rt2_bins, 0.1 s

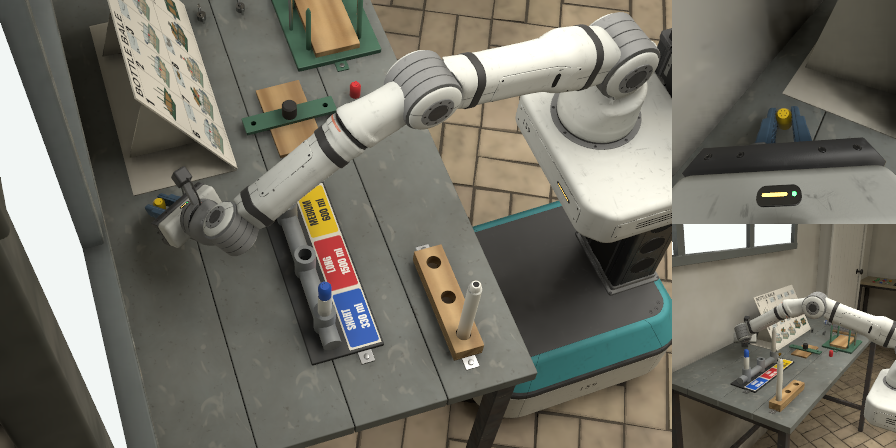R 863 -80 37, 41 -73 -55, -87 -49 0, 20. Base. Camera 937 976 1617, -19 -49 -85, -94 34 1

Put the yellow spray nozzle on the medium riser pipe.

0 122 134 142 128 128 137 255 128 128 128
